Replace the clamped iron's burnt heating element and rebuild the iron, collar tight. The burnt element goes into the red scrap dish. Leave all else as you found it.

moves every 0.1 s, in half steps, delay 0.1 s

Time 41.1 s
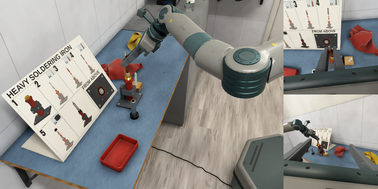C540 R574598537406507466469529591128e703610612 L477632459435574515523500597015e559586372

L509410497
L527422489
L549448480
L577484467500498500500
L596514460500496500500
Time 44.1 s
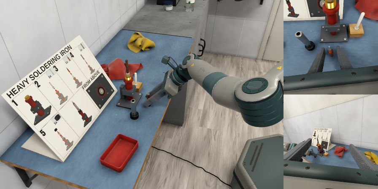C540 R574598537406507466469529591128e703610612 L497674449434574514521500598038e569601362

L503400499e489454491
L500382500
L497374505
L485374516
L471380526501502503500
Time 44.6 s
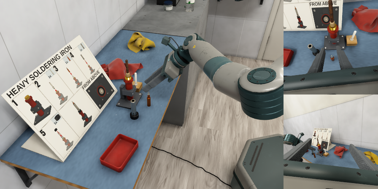C540 R574598537406507466469529591128e703610612 L497653450434574515521500598038e567592360

L455400532501504503500
L445424533501504503494
L436452527501502503500
L434474523501502503497
L438490517
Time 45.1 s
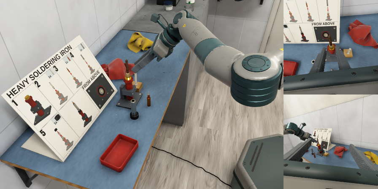C540 R574598537406507466469529591128e703610612 L486636456433573516523500597029e563587365

L450496515
L468498508
hold
L497496501
hold
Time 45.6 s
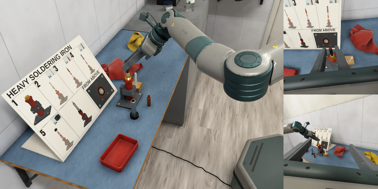C540 R574598537406507466469529591128e703610612 L477635458433572516524500597029e560588370

L502496501500500500479
L502498501
hold
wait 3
L503486499
L504472498502498501500
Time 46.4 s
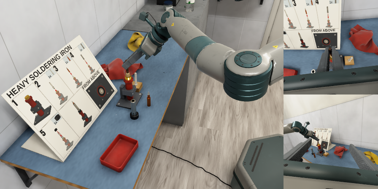C540 R574598537406507466469529591128e703610612 L477635458433572516524500597009e560588371

L503454495506496499500
L503446488511492495500
L500456467518488491500
L498474441523482487500
L496492411528480483500
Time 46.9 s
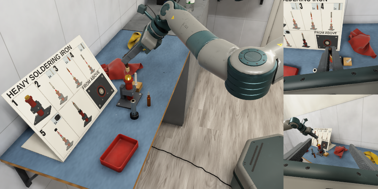C540 R574598537406507466469529591128e703610612 L477627455435573518519492598009e560585368

L494504393532478481500
L494510383535476480500
L495512381535476480500
L495512381534476482500
L495512381534476482500
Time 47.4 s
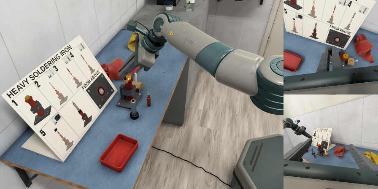C540 R574598537406507466469529591128e703610612 L475629432442577526499468595009e569581352

L494512383534476482500
L493514385535476480500
L494522390535476480500
L495530396534476482500
L496546401534474482500
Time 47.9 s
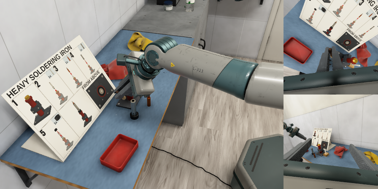C540 R574598537406507466469529591128e703610612 L474634406448577537475445580009e582575337

L495560406532474481500
L494580415532476481500
L495592425531476482500
L497600436530478484500
L499598444529478486500
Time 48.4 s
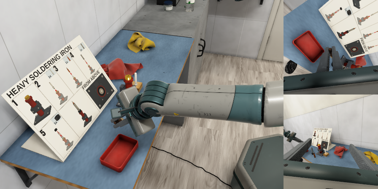C540 R574598537406507466469529591128e703610612 L472649390451575545456434561009e584576335

L499582454523482487500e484540521
L499560468517486489500
L501532481
L503514492504496498500
L504502498
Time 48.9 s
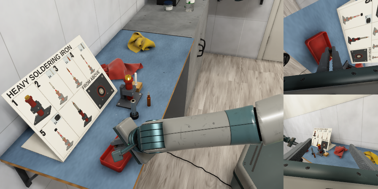C540 R574598537406507466469529591128e703610612 L471664382452572551445431546009e582583338

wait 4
L503496502
hold
hold
L502496501
hold
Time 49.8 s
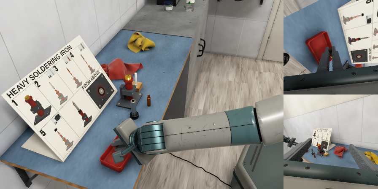C540 R574598537406507466469529591128e703610612 L471664382452572550445431546009e582583338

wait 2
L503514502
L503530502
L505544503
L503544502
L503530502
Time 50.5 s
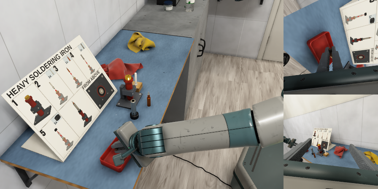C540 R574598537406507466469529591128e703610612 L471669382452572551445431546009e581587340

L503512499500500500521
hold
L504498501
hold
hold
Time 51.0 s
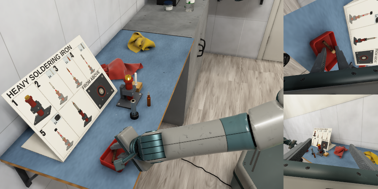C540 R574598537406507466469529591128e703610612 L471672382452572551445431546030e581588341

hold
hold
L509478494
L516458487499500502500
L522426478497504505500
L524402478491508506503
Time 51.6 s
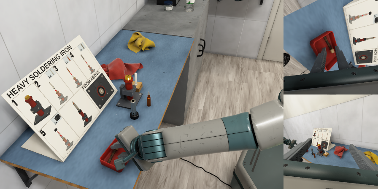C540 R574598537406507466469529591128e703610612 L473669381452572550445431546030e583584337

L518382483483514511500
L512376493476520515500
L507382507471524519500
L505396525467526521500
L508418556468524519500
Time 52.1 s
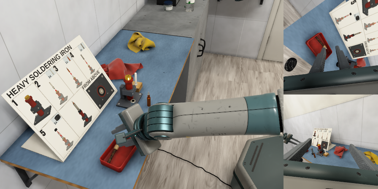C540 R574598537406507466469529591128e703610612 L475646379451574545458434563033e589570331

L511440589471524519500
L511464613475522517500
L513482626475520517500
L514492631476518515500
L514494631477518516500
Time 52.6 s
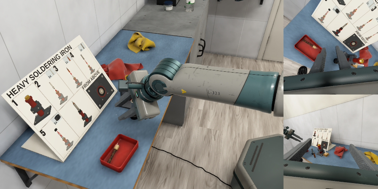C540 R574598537406507466469529591128e703610612 L477637396448577538476444579033e587571332

L514494631477518516500e449540552
L514496631477518516500e447542558
L514496634476518515500
L514496634477518513500
L514496634478518514500
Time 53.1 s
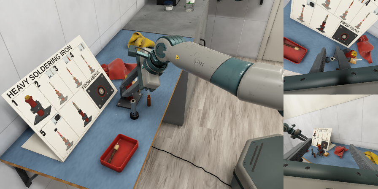C540 R574598537406507466469529591128e703610612 L479636424445577532493457590033e577580343

L514496631478518514500
L515496633477518516500
L514496631476518515500
L514496631476518515500
L515500630476518515500
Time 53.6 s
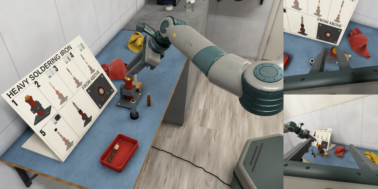C540 R574598537406507466469529591128e703610612 L481636452441576527509473596033e565589361

L514512617477518516500
L510526600478518514500
L509550573480516513500
L506566552482514512500
L505570529486512510500
